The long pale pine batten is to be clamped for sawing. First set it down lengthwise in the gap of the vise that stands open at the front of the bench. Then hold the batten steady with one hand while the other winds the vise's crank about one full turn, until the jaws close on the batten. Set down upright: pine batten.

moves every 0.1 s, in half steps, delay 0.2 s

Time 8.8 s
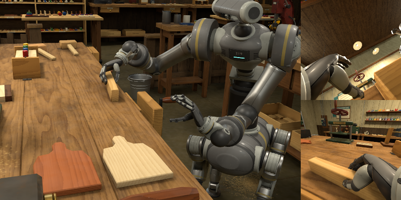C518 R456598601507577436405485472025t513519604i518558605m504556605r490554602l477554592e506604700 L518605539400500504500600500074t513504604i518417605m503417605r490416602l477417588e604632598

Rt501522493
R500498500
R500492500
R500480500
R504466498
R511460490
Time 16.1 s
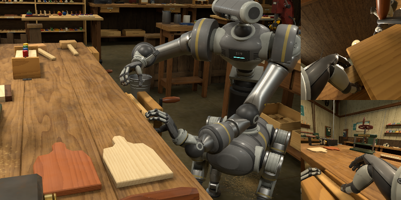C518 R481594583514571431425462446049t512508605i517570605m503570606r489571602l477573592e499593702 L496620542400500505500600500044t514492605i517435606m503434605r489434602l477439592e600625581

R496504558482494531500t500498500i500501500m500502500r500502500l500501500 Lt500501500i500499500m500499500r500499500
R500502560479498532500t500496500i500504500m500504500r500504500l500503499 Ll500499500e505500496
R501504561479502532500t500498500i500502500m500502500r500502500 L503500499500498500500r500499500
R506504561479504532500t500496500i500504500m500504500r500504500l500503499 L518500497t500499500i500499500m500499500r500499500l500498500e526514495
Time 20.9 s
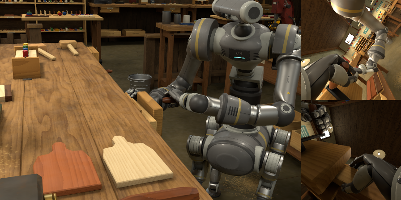C518 R478622602450509414503401488045t513510605i518568605m503567605r489565602l477565592e546626701 L519618589451570552522567430002t513468604i518454606m503454605r490452602l477450592e620610546

Lm500499500
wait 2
L496504511
L492506525
L486510540
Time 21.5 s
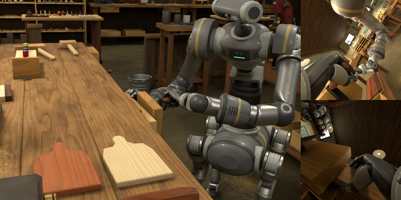C518 R478622602450509414503401488045t513510605i518568605m503567605r489565602l476563592e546626701 L519618590451570552522567430003t513469604i518453605m503453605r490452602l477450592e620610546

L481516552
R499500502 L479528560
L478538561t500499500
L479550555e480520530
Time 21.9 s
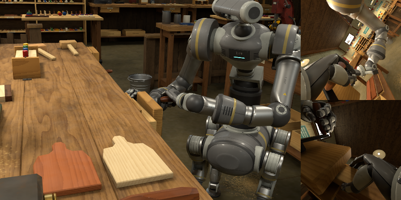C518 R478622602450509414503401488045t514510605i518568605m503567605r489565602l476563592e546626701 L516622599451570552522568430004t512469605i518453605m503453605r490452602l477450592e616613551

L483560545e482522531
Rt500531492i499483497r501495499 L487570530e490526533
L491576516e493528535
L497578501t500499500e498526531
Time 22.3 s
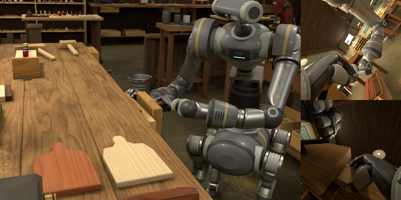C518 R478622602450509414503401488045t513510605i518568605m503567605r489565602l476563592e546626701 L512633608451570552522568430003t512469605i518453605m503453605r490452602l477450592e613618557

L504576486e501522526
L508568470e503516518
L512560456e505510512
L516544445t500501500e506502501
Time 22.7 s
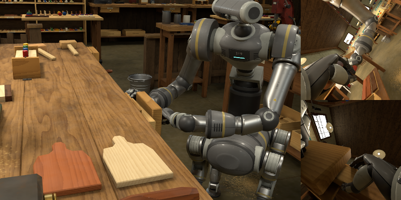C518 R478622602450509414503401488045t513510605i517568605m503567605r490565602l476563592e546626701 L513649606451570552522567429002t513468605i518453605m503453605r490452602l477450592e613622563

L520530435e509496489
L522512427
L524500424
L524488424l500503499
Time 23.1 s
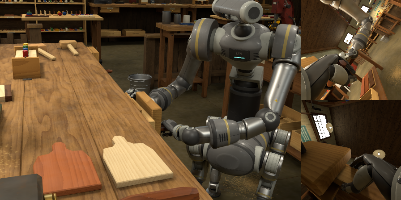C518 R478622602450509414503401488045t513510605i517568605m503567605r490565602l476563592e546626701 L516655594452571552522567429003t512469605i518453605m503453605r490452602l477449592e615622561

L523480425
L521470429l500505499
L521460433
L518448441l500506499e519472464
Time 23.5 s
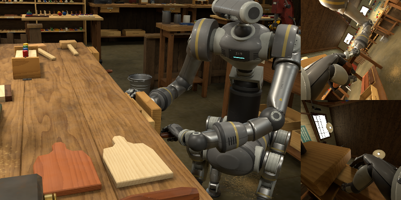C518 R478622602450508414503401488045t513510605i517568605m503567605r490565602l476563592e546626701 L520652579452571552522567429004t512469605i518453605m503453605r490452602l477448592e617619556

L514438453e520470463
L511428465t500497499l502508498
L505422480t499494498
L499418497t499490498r500501499l502507498
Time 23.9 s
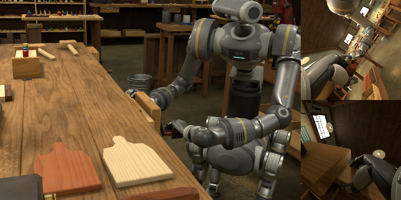C518 R478622602450508414503401488045t513510605i517568605m503567605r490565602l476563592e546626701 L523641569452571552522567429011t513476606i518453605m503453605r490451603l475449592e621613549

L494420515t500486497i500501500m500501500r500502499l502503499
L486426536t501476494i500505498m500503499r500502499e499480486
L477434556t503463488i499510495m501505497r500502499l500499501e492482490
L474452573t506454481i499515493m501507496r500503499
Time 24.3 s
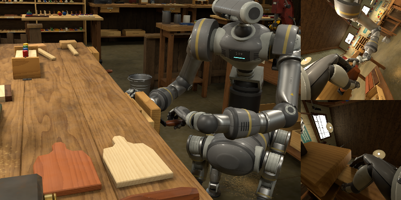C518 R478622602450509414503401488045t513510605i517568605m503567605r490565602l476563592e546626701 L523625568451571551523567430017t511483606i518455605m503454605r490453602l477455591e623609544

L474472575r500503499
L474486575t505473486i500509496
L473498577t506478489i500509496m500503499l502504499
L473506577t505483492i501507497m500503499
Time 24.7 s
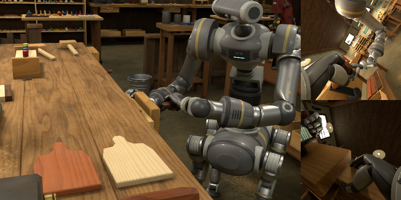C518 R478622602450509414503401488045t513510605i517568605m503567605r490565602l476563592e546626701 L518618583451570552522567429000t510462602i516458603m504457603r490456601l476453592e619609546

L474514573t503508503i501495502m500496502r500496501l500497500e474508520
L473528570t503509504e473512522
L476538565t503510503r500497501
L479544555t502507502
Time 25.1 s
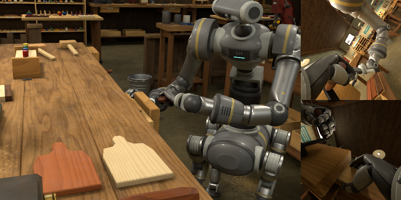C518 R478622602450509414503401488045t513510605i517568605m503567605r490565602l476563592e546626701 L513621597451570552522568430000t512467604i517455605m504454604r490453601l477452592e614611550

L484544544
L489544531t500501500
L492540521t500498500
L494532515t500497499
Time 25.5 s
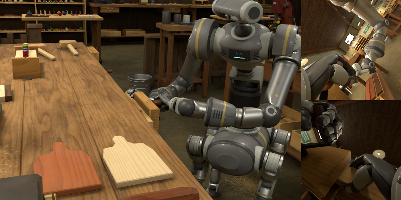C518 R478622602450508414503401488045t513510605i517568605m503567605r490565602l476563592e546626701 L510630606451570552522568430008t514474606i517453605m504453605r490453602l477451592e611616556

L495524509t499496499
L497520505t499496499
L497518505
Lt499497499
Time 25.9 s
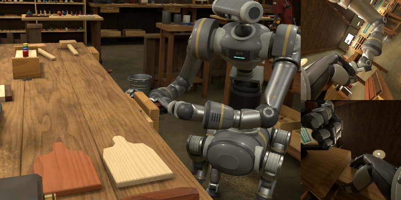C518 R478622602450509414503401488045t513510605i517567605m503567605r490565602l476563592e546626701 L509633608451570552522567430005t513471605i517453605m504453605r490453602l477451592e610617558

hold
Rt500524495i500487498m501493498r500497500 L498514503t499500499i501498500m500498500r500498500l500498500
Rt500508500i500496500m500498500r500499500 L501498494t500505500i501494500m500495500r500494500l500494500
Rt500499500i500501500m500501500r500501500 L505482484t500502500i500498500m500498500r500498500l500498500e506488485
Rl500501500 L505482484t500505500i500496500m500496500r500496500l500496500
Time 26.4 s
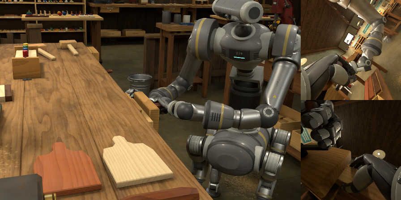C518 R478622602450508414503401488045t513510605i517568605m503567605r490566602l476563592e546626701 L510633607452571551523567429005t512469604i518452605m504452605r490452602l477450592e610617558

Ri500501500m500501500r500501500l500502500 L504490493t500502500m500498500l500499500
Rt500500499i500501500m500501500r500501500 L512500503t500506500i500495500m500495500r500495500l500495500
R502500501t500497500i500504500m500504500r500504500l500505500 L524500507t500502500i500498500m500498500r500498500l500498500
R508498510t500492500i500508500m500508500r500508500l500511500 L540498512t500504500i500496500m500496500r500496500l500495500
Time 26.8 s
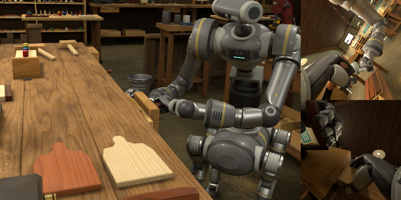C518 R478622602450509414503401488049t513508605i517570605m503569605r490567602l477565592e546626701 L511630605451570552522567429013t512474604i518448605m504448605r490447602l476446592e612616555

R513498521t500497500i500503500m500503500r500504500l501505500 L554494515t500502500i500498500m500498500r500498500l500498500
R522496534t500498500i500504500m500504500r500505500l500506499 L566486511t500505500i500495500m500495500r500495500l501495500
R532494544t500499500i500503500m500504500r500504500l500504498 L571482505t500502500i500498500m500498500r500498500l501499500e565496473
R539490556t500495500i500507500m500507500r500508500l500507498 L559482502t500504500i500496500m500496500r500496500l500496500
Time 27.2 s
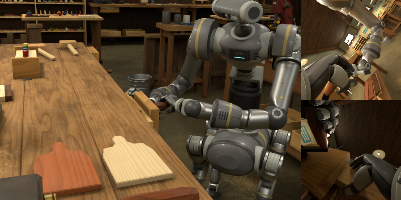C518 R480621605450509414503401488059t513503604i517575605m503574605r490573602l477573592e549623705 L520629607451570552522567429021t512477604i518444605m504444605r490443602l476441592e622617552

R544484563t500499500i500502500m500502500r500503500 L543486502t500507500i500494500m500494500r500494500l500494500
R544482563t500497500i500504500m500504500r500504500l499506498 L522492501t500510500i500490500m500491500r500491500l500490500
R543482558t500498500l499505498 Lt500511500i500489500m500489500r500489500l500490500
R534484545t500494500i500506500m500506500r500506500l499506497 Lt500512500i500489500m500489500r500489500l500489499
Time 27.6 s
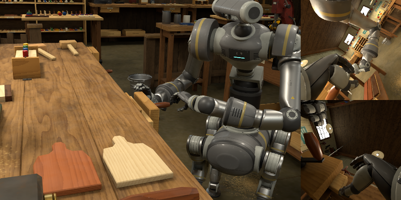C518 R489619617450509414503401488067t513500604i517580606m503579605r490579602l477578591e560615714 L532625608451570552522567429032t512483604i518438605m504438605r490437602l477436592e631616548

R523488532 Lt501510500i500491500m500490500r500490500l500492499
R511494516i500501500 Li500494500r500494500
Ll500498499
Lt500501500
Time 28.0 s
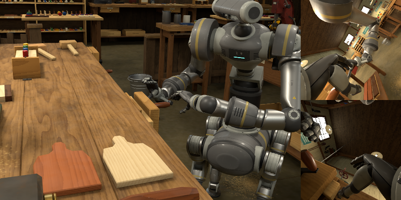C518 R496616626450509414503401488078t513495604i517586605m503584605r489584602l477582589e566608719 L532625608451570552522567430058t512496604i518425605m504425605r490424602l477423591e631616549

hold
hold
hold
hold
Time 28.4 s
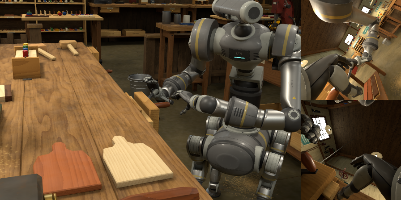C518 R496616626450509414503401488078t513494604i517585606m503585605r489585602l477582589e566608719 L532625608451570552522567430062t513498604i518424605m504423605r490423602l477424591e631616549

hold
hold
hold
hold
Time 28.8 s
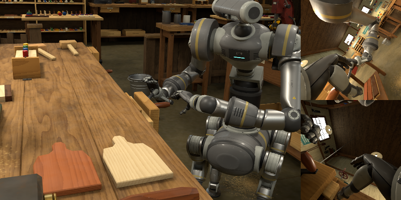C518 R496616626450509414503401488078t513494604i517585606m503585605r489585602l477582589e566608719 L532625608451570552522567430062t513498604i518424605m504423605r490423602l477425591e631616549

hold
hold
hold
hold
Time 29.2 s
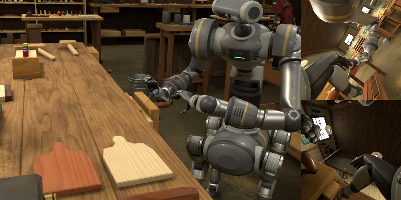C518 R496616626450509414503401488078t513494604i517585606m503585605r489585602l477582589e566608719 L532625608451570552522567430062t513498604i518424605m504423605r490423602l477425591e631616549

done
